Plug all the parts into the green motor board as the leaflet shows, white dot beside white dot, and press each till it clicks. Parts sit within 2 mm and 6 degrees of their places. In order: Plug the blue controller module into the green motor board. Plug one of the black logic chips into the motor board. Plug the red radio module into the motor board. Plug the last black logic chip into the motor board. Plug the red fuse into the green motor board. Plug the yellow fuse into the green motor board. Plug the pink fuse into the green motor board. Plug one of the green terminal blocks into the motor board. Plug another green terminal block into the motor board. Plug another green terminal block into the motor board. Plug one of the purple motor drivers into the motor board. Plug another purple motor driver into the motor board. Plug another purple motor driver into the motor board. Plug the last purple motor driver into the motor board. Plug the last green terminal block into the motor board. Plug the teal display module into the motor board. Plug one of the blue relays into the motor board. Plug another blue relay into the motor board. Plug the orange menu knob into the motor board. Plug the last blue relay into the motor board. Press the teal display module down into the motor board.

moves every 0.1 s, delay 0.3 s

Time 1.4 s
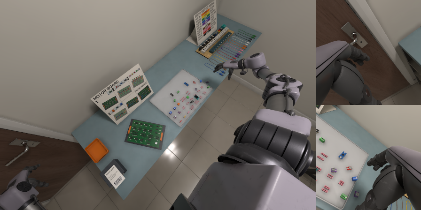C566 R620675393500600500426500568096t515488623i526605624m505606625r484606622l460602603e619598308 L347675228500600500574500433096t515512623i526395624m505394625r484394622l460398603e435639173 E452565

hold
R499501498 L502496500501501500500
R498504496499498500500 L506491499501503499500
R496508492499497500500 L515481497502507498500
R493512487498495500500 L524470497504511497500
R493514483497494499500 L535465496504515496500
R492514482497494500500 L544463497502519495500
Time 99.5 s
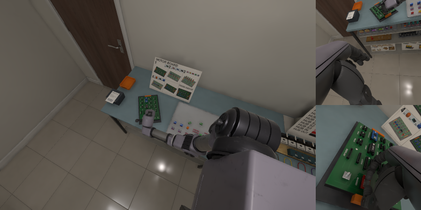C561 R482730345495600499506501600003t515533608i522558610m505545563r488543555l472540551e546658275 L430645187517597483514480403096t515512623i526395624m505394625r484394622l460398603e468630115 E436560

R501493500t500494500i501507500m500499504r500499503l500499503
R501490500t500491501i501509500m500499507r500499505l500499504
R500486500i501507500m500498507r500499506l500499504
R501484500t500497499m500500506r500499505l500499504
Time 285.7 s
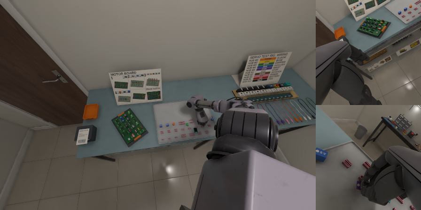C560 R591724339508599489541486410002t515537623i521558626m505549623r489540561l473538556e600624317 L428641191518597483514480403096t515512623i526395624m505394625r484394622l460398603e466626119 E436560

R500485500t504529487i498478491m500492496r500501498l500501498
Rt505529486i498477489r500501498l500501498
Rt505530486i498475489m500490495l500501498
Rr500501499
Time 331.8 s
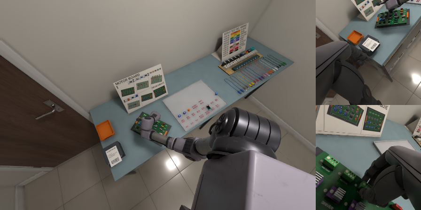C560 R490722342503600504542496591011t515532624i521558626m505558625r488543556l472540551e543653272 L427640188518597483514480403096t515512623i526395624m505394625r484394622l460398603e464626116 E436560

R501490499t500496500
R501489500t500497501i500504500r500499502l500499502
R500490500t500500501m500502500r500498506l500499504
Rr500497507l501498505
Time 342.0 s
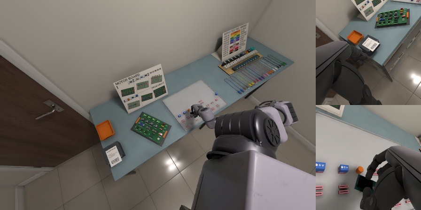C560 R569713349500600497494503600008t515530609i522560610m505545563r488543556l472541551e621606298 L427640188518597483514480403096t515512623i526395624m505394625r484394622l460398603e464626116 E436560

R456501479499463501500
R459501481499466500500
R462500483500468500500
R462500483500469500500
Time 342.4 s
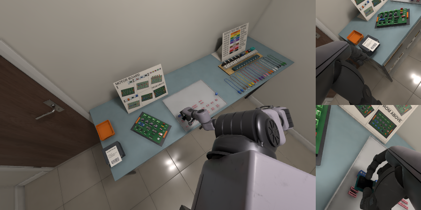C560 R550713340502600496442504582008t515530609i522561610m505545563r488543556l472541551e620611295 L427640188518597483514480403096t515512623i526395624m505394625r484394622l460398603e464626116 E436560

R461500481499467500500
R459499480499466499500
R456499479499463499500
R455499478499462499500
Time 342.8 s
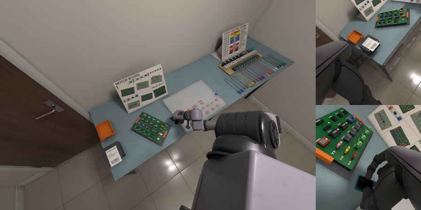C560 R534713332504600497411505545008t515530609i522561610m505545563r488543556l472541551e614620292 L427640188517597483514480403096t515512623i526395624m505394625r484394622l460398603e464626116 E436560

R455499478499462499500
R455500478499463499500
R454501478499462499500
R456504479500463499500
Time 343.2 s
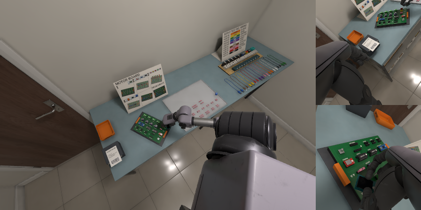C560 R516713323506600499400506495008t515530609i522561610m505545563r488543556l472541551e603631293 L427640188517597483514480403096t515512623i526395624m505394625r484394622l460398603e464626116 E436560

R460509481500465499500
R468513484500473499500
R478514489500482499500
R490510494500490499500
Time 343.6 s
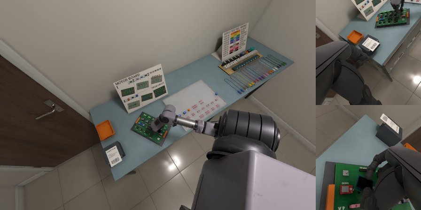C560 R497714314506600503417507444008t515530609i522561610m505545563r488543556l472541551e580646289 L427640188517597483514480403096t515512623i526395624m505394625r484394622l460398603e464626116 E436560

hold
hold
hold
R500505501494500496500
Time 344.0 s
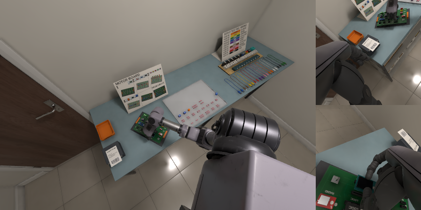C560 R487719309506600505438507422008t515530609i522561610m505545563r488543556l472541551e562652284 L427640188517597483514480403096t515512623i526395624m505394625r484394622l460398603e464626116 E436560

R500509502490500492500
R499509504491500491500
R499508502494500492500
R499505500
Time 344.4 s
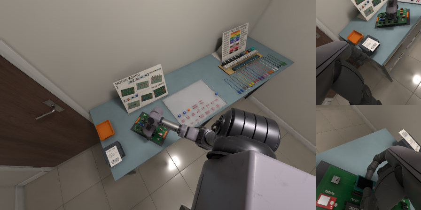C560 R487720308508600501438506422008t515530609i522561610m505545563r488543556l472541551e560651285 L427640188518597483514480403096t515512623i526395624m505394625r484394622l460398603e464626116 E436560

R499502500
R500502500
R499502500
R499503501501500501500
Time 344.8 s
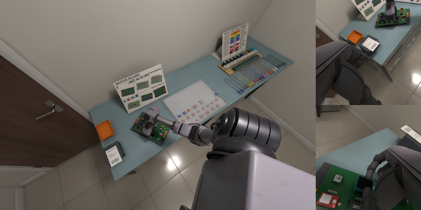C560 R487723309518598492439505421008t515530609i522561610m505545563r488543556l472541551e552651289 L427640188517597483514480403096t515512623i526395624m505394625r484394622l460398603e464626116 E436560

R499503501501500503500
R501503500503500505500
R502504500504501507500
R502504499504501507500
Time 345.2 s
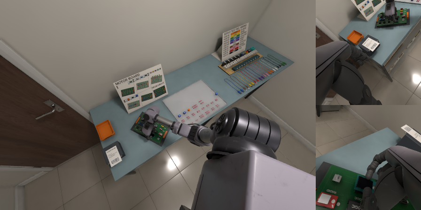C560 R487724309518598493439505421007t515530609i522561610m505545563r488543556l472541551e552651288 L427640188518597483514480403096t515512623i526395624m505394625r484394622l460398603e464626116 E436560

R503503499503500506500
hold
R501503500501500501500
R501503500
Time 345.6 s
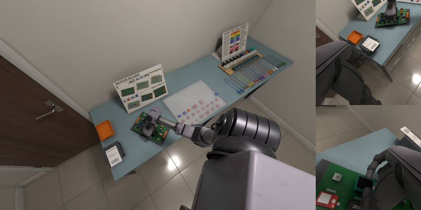C560 R487724309509600497438503422008t515530609i522560610m505545563r488543556l472541551e557651287 L427640188518597483514480403096t515512623i526395624m505394625r484394622l460398603e464626116 E436560

hold
hold
R502505500501500501500
R502508500501500502500
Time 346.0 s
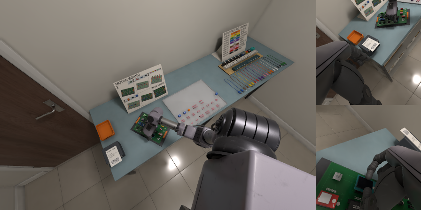C560 R487724309506600498438503422008t515530608i522560610m505545563r488543556l472541551e559651286 L427640188518597483514480403096t515512623i526395624m505394625r484394622l460398603e464626116 E436560

R502510500
R502511500
R502509500
R502507500500500499500
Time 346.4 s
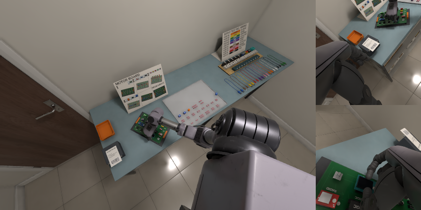C560 R487725309504600499438502422008t515529608i522560609m505545563r488543556l472541551e559651286 L427640188518597483514480403096t515512623i526395624m505394625r484394622l460398603e464626116 E436560

R502504500
R502500500499500498500
R502498500
R501497500
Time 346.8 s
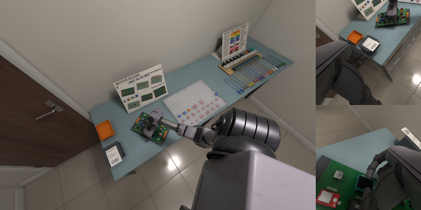C560 R487726309505600499438502421008t515529608i522560609m505545563r488543556l472541551e559651286 L427641188518597483514480403096t515512623i526395624m505394625r484394622l460398603e464626116 E436560

R501497500
R501497500
hold
hold
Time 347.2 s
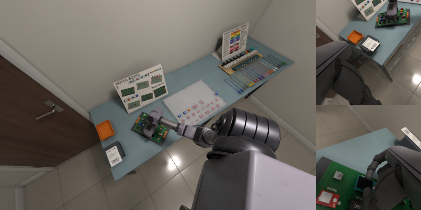C560 R487725309506600498438503421008t515530609i522560610m505545563r488543556l472541551e558651286 L427640188518597483514480403096t515512623i526395624m505394625r484394622l460398603e464626116 E436560

R501500500t502511495i499489494
R501501500t501504498i500496498
Rt500499500i500501500
R501500500
R501498500t500498500
R500495500i500502500
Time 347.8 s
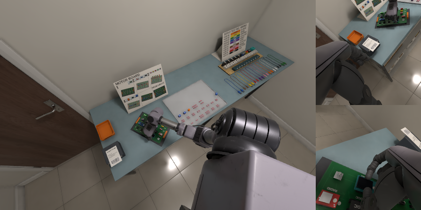C560 R487725309506600498438502421008t515530609i522561611m505545563r488543556l472541551e558651286 L427640188517597483514480403096t515512623i526395624m505394625r484394622l460398603e464626116 E436560

R500492500t500497500i500505500m500499504r500499503l500499503
R500489500t501496499i501506499m500500506r500499505l500499504
R500484500t501497499m500500506r500499505l500499504
R500480500t501499500m500500506r500499505l500499504
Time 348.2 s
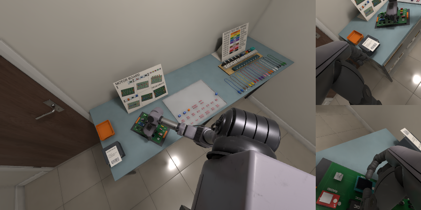C560 R487724309506600498438503421010t515529609i522562611m505545563r488543556l472541551e559651286 L427640188518597483514480403096t515512623i526395624m505394625r484394622l460398603e464626116 E436560

R500486500m500499505r500499504l500499504
R500495500m500499504r500498504l500499503
Rl500499502
Ri500499500m500500501
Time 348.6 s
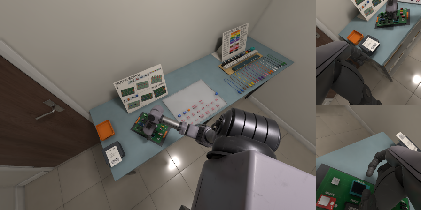C560 R487717309506600498438503421015t515525608i523567610m505544570r488542562l473539556e562651287 L427640188518597483514480403096t515512623i526395624m505394625r484394622l460398603e464626116 E436560

hold
hold
R500500501
hold
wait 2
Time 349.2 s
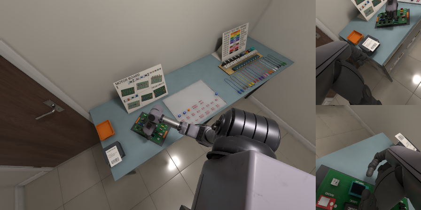C560 R487716309506600498438503421014t516526609i523567610m505543574r489540566l473538559e562651288 L427640188518597483514480403096t515512623i526395624m505394625r484394622l460398603e464626116 E436560

hold
Rt500498504i500504506m500500505
Rt499488512i501516514m500502521
Rt499474515i502530515m500523542
Rt500469511i503530509m500555545
Rt500474503i502522501m500554529
Rm500537510
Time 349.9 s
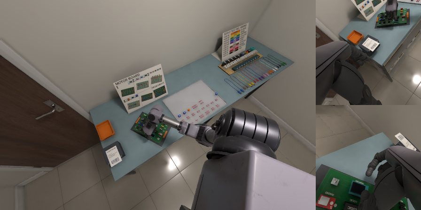C560 R487716309506600498438503421020t515523614i523572617m505543581r489540566l473538559e562651288 L427640188518597483514480403096t515512623i526395624m505394625r484394622l460398603e464626116 E436560

Rm500518500
Rm500509499
Rt500502501i500498501m500500499
R500499500t500505501i500495500m500493499
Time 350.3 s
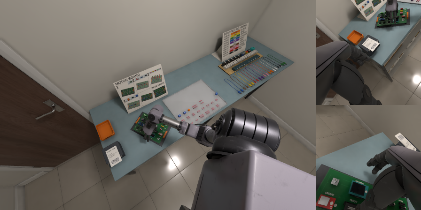C560 R487716309506600498438503421096t515490624i526605625m505598626r489540566l473538559e562651288 L427640188518597483514480403096t515512623i526395624m505394625r484394622l460398603e464626116 E436560

R500498500t500509501i499492500m500489500
Rt500511501i499491500m500489500
Rt500511500i499491500m500489500
Ri499490500m500489500
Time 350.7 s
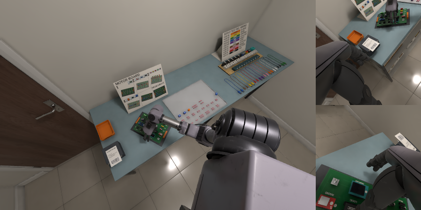C560 R487716309506600498438503421096t515490624i525601626m505602625r489540566l473538559e562651288 L427640188518597483514480403096t515512623i526395624m505394625r484394622l460398603e464626116 E436560

Rt500504499i499489500m500489500
Rt500505500i499489500m500489500
Rt500508500i499489500m500489500
Rt500510500i499489500m500489500 B501499499
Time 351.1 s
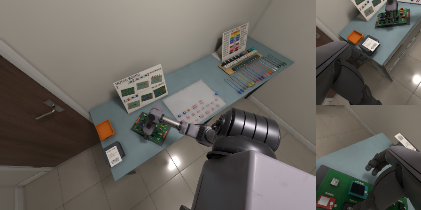C560 R487715309506600498438503421072t515503625i525591626m505589625r489540566l473538559e562651288 L427640188518597483514480403096t515512623i526395624m505394625r484394622l460398603e464626116 E436560

Rt500510500i499489500m500495500 B502496494
R499499501t500510500i499495500m500495500 B506491486
Rt500511500i500496500m500496500 B509486476
Rt500501500i500497500m500498500 B513480466
